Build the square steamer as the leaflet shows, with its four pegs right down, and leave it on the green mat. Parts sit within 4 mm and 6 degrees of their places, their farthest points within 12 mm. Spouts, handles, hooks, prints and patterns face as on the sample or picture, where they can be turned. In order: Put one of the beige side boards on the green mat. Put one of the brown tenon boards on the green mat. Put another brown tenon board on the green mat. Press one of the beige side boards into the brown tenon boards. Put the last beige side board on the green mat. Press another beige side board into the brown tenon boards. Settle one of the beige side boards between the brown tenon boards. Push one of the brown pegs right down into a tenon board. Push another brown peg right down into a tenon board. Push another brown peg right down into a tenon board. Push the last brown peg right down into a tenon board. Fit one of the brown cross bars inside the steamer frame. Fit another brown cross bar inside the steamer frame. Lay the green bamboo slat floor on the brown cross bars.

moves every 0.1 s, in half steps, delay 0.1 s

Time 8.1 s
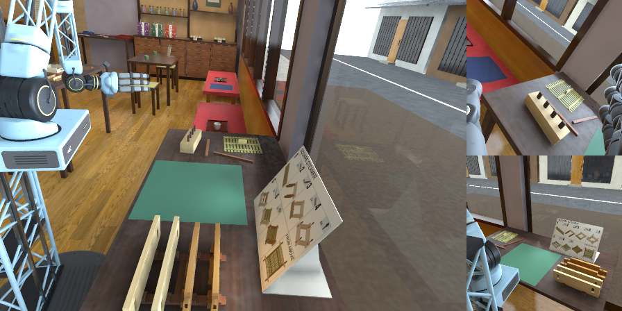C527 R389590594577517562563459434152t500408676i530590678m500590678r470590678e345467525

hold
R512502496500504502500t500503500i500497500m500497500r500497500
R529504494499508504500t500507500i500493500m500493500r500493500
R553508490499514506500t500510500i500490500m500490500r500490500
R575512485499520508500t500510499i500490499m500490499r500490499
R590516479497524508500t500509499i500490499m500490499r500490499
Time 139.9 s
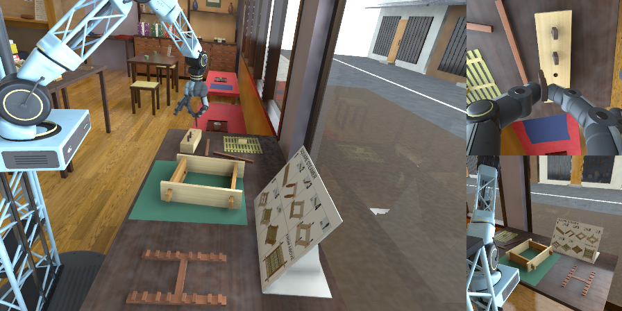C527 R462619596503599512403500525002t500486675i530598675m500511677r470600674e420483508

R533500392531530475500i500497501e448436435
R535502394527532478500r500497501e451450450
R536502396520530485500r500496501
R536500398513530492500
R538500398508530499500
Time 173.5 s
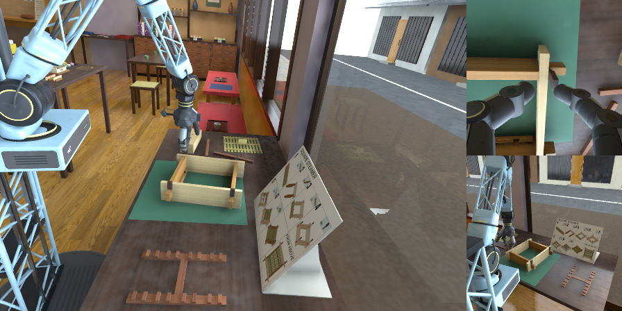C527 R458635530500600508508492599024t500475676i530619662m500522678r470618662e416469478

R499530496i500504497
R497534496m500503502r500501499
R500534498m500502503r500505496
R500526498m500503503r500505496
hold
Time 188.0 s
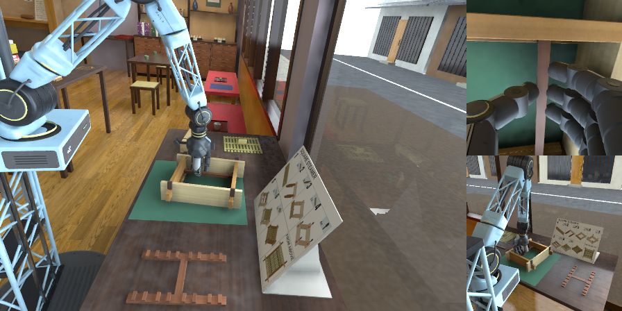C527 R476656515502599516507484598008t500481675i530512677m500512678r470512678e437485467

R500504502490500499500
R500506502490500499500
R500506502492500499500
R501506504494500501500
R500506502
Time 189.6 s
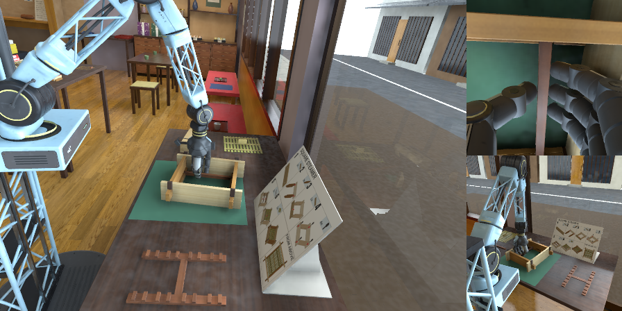C527 R476657515501600507507492599017t500477675i530517678m500517678r470517678e435485477

R500462500t500497500i500509499m500509499r500509499
R500438500i500504500m500507500r500507500
R500422500t500501501i500500501m500501501r500502501
R499412510500506500500m500498501r500498501
R500414526500512500500
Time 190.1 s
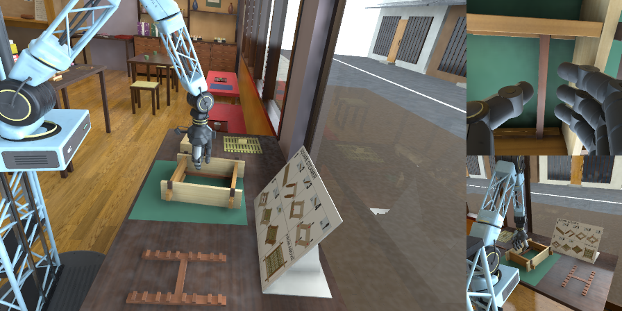C527 R476643515501600507508493599028t500474676i530524678m500526678r470526678e428477473

R502442554501526496500i500499500
R503476578505536489500m500499500
R502496587510540486500
R502498583514538484500
R500498575516538484500e473498552
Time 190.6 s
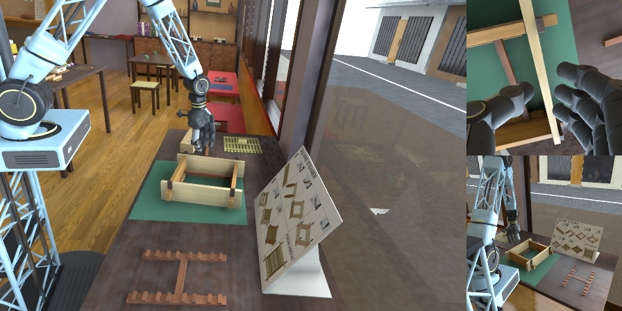C527 R476632535513598511538484591025t500475676i530523678m500523678r470523678e414470486

R501500577520536483500e478500545
R501502577522536485500e479502551
R500502583521538491500e476508562
R501502595520542499500e478516570
R504500600517544508500
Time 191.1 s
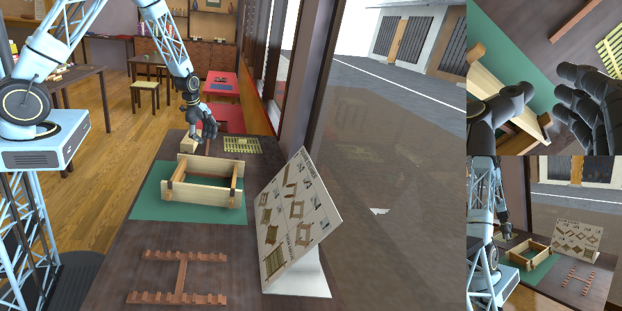C527 R477632555528594520562467571025t500475676i530523678m500523678r470523678e410471497

R506500602510544517500
R508500602501546524500
R509500604492546531500
R507500606488546532500
R508502600486546530500
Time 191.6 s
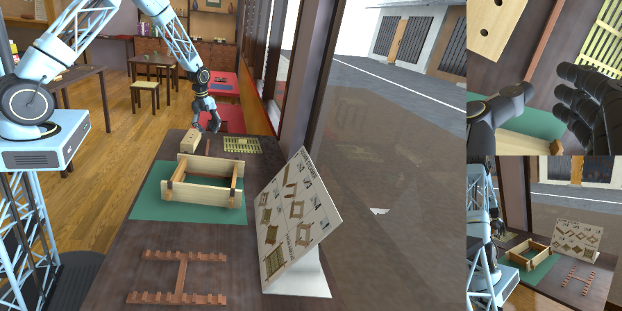C527 R479632585513599510594485532025t500475676i530523678m500523678r470523678e410484521

R505518594487542524500
R506542584490538516500
R503562562493528509500
R503572532498514502500
R501566508502506500500
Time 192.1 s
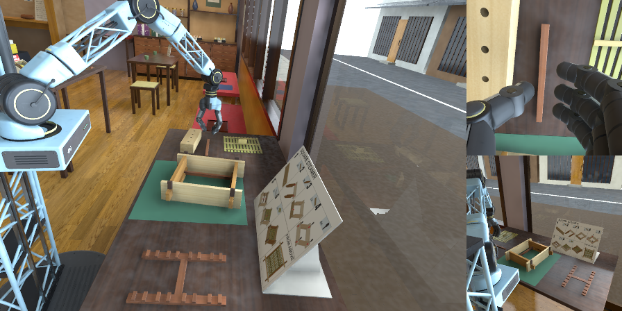C527 R479642604500600499600500504025t500475676i530523678m500523678r470523678e414502537

R500550500
R500530500
hold
hold
hold
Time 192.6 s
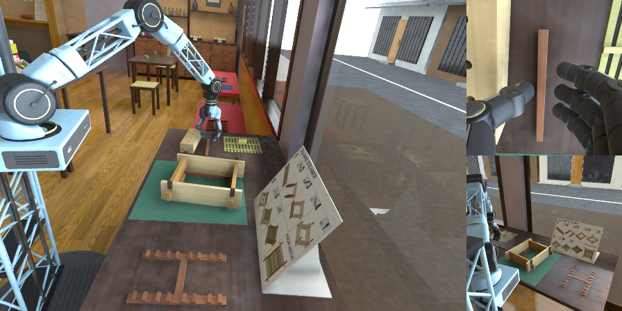C527 R479652604500600500600500502025t500475676i530523678m500523678r470523678e417509541

R500500498
R500508498
R497524496500498500500
R495536497
R498540498
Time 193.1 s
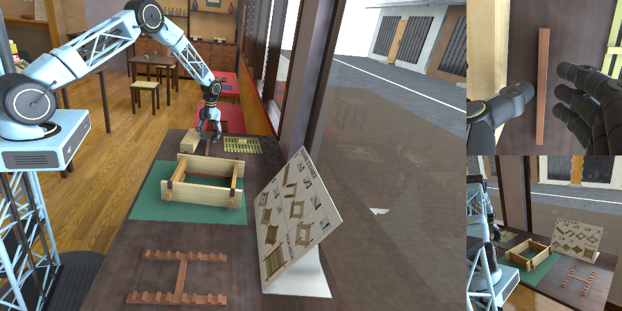C527 R479655604500600500600500503025t500475676i530523678m500523678r470523678e417510541

R500534498
R500530498
R500518500
R498508500
Rt500499500
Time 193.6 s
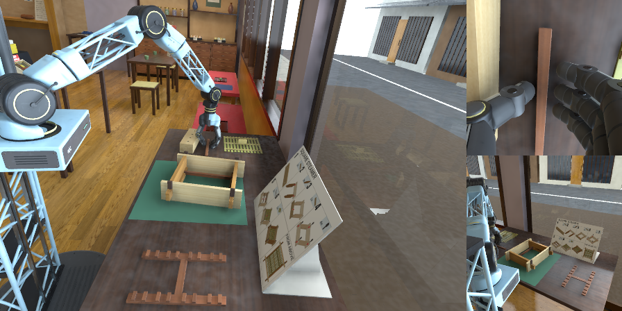C527 R479662604499600500600501503024t500476676i530523678m500523678r470523678e419515543

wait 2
Rt500503500i500497500m500497500r500496500
Rt500505500i500495500m500495500r500495500
Rr500495500
Rt500505500i500495500m500495500r500495500
Rt500505500i500495500m500495500r500495500
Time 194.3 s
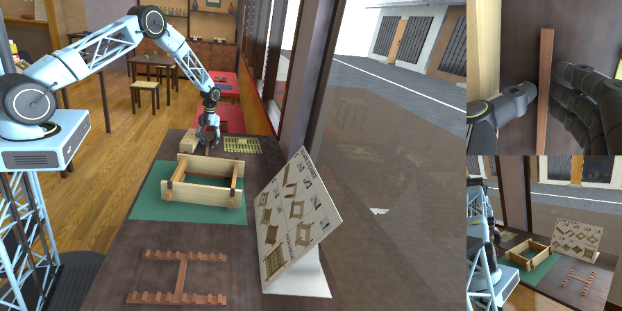C527 R478662604500600500600500503017t500479676i530519678m500519678r470519678e419515543

Rt500505500i500495500m500495500r500495500
Rt500505500i500495500m500495500r500495500
Rt500501500i500499500m500499500r500499500
Rt500511496i500495498m500495498r500495498
Rt500521490i500490495m500490495r500490495
Rt500529485i500486494m500486494r500485494
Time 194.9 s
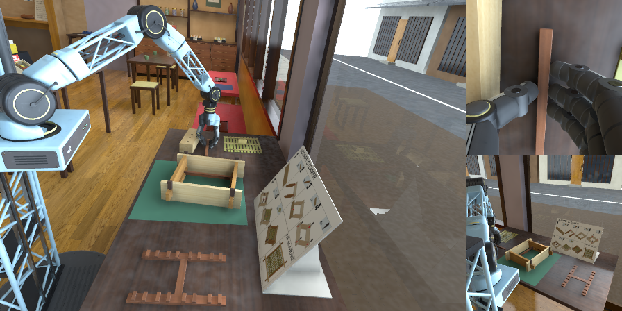C527 R478662604499600500600501503010t500481676i530514678m500514678r470514678e419515543

Rm500486494r500486494
R502496498r500486494
R502482498i500486494
R502460500
R500438500
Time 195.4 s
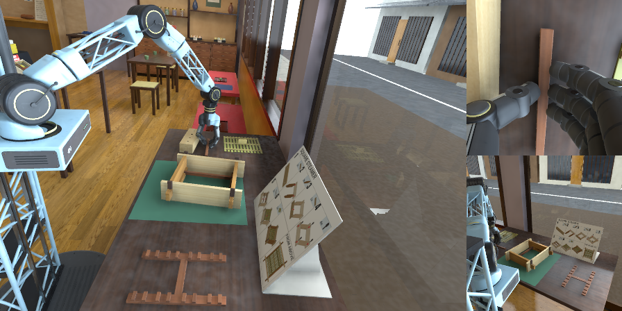C527 R479660604500600500600500503008t500483675i530514678m500514678r470514678e418513542

R499422494
R502408486500504500500
R505410463498512500500
R507426438498520500500
R510452416500528500500
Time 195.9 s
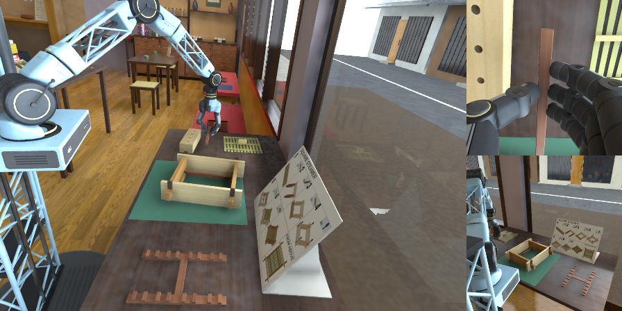C527 R479638598501600500600499497008t500483675i530514678m500514678r470514678e412497534

R513476403500532500500
R514492397498532500500
R514498397498534498500
R513500395498534498500
R511498395500534500500
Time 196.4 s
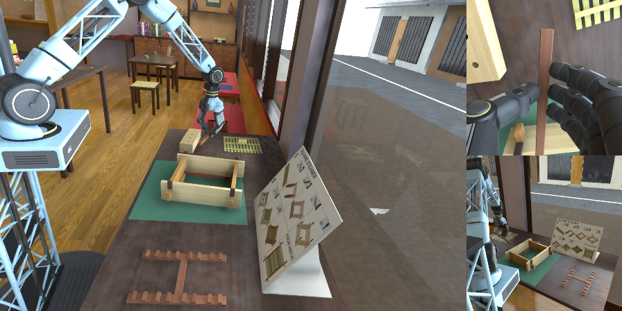C527 R483634572502600500594498467008t500483675i530514678m500514678r470514678e411486523

R513500395498534500500
R515498395498534498500
R512500397498534498500
R514500397498534500500
R513500395498534500500
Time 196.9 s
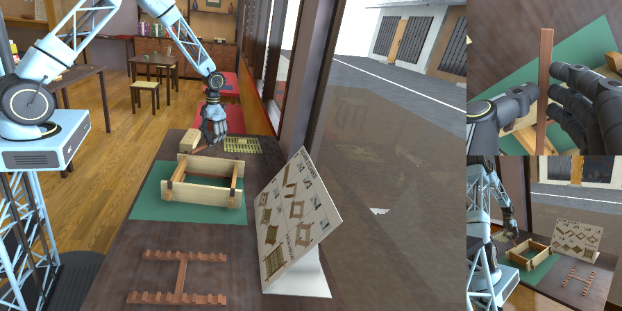C527 R487634544502600499579497439008t500483675i530514678m500514678r470514678e411480514

R514498397498532498500
R512498397498532498500
R511500395498534500500
R513500395498534500500
R514500397498534500500
